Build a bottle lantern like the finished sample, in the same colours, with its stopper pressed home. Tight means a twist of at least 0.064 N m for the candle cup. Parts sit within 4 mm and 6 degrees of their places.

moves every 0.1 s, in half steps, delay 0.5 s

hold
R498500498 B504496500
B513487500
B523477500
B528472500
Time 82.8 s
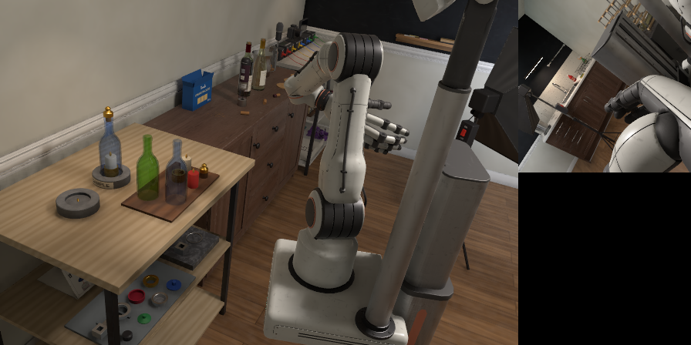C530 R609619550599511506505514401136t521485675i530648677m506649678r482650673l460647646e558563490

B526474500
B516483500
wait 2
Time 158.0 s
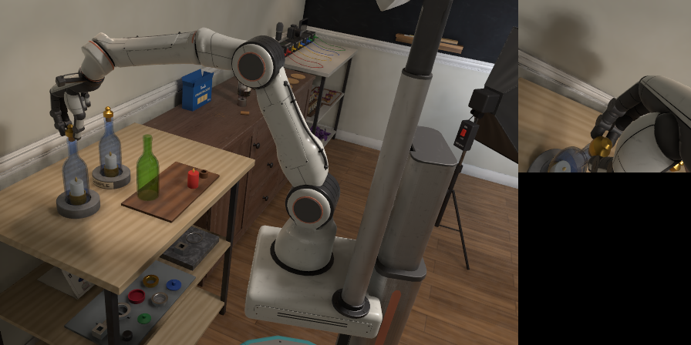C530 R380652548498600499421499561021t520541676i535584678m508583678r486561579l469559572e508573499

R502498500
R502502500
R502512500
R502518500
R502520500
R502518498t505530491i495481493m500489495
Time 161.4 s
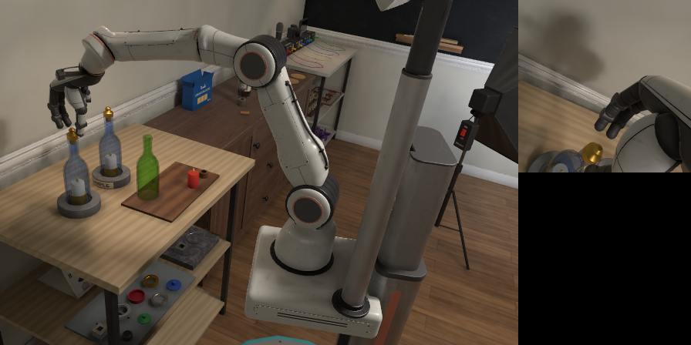C530 R380646548498600499421498561056t521526676i534603678m509603678r486558587l469556579e509572499

R535472487
R521486492l500499501
Rr500500501l500499501
hold
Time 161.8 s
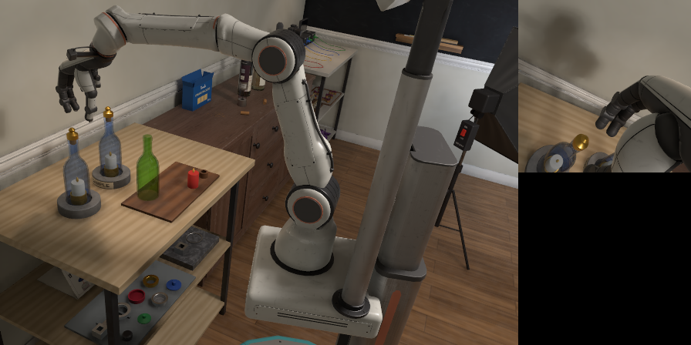C530 R390633544497600500421498561056t522528676i534605678m509605678r486558592l469556582e518567495

hold
hold
hold
hold
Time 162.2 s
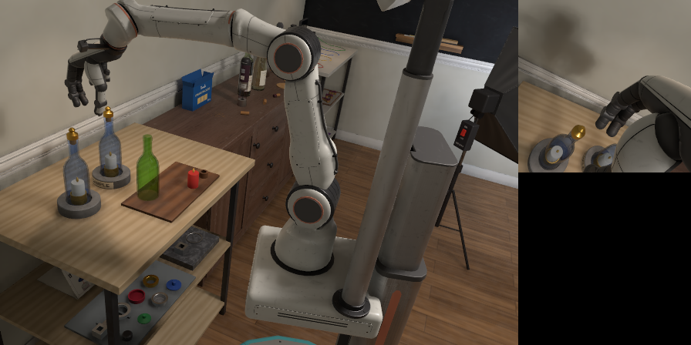C530 R396628541497600500421498561056t521528676i534605678m509605678r486557593l470556584e526565493

hold
hold
hold
hold
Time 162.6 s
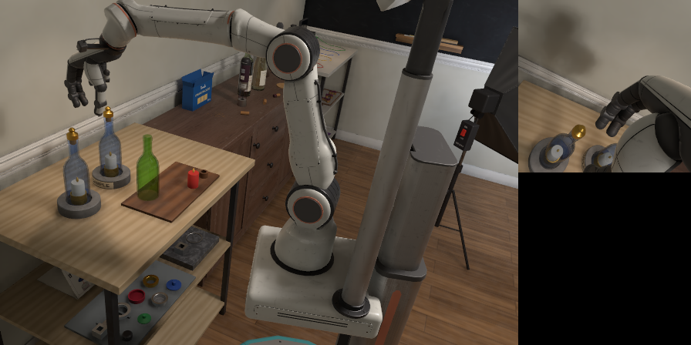C530 R396628542498600499420499561056t521528676i534605678m509605678r486557594l470555585e525565493

hold
hold
hold
hold
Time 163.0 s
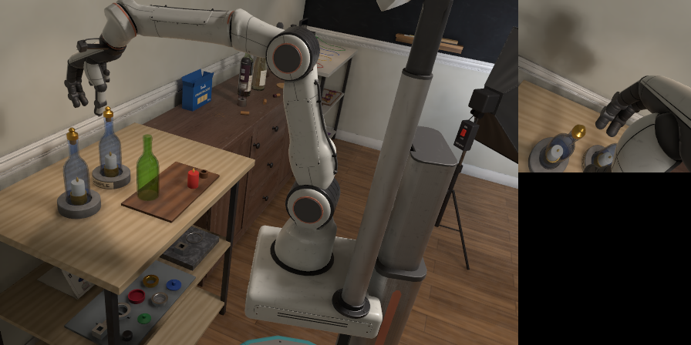C530 R396628542498600499420499561056t521528676i534605678m509605678r486557594l470555585e525565493

hold
hold
hold
hold
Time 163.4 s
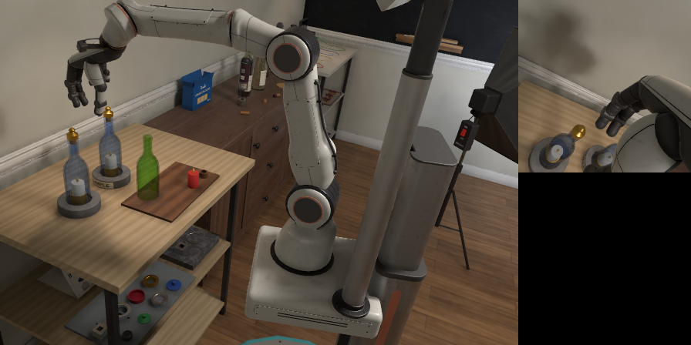C530 R396628542498600499420499561056t521528676i534605678m509605678r486557594l470555585e525565493

done
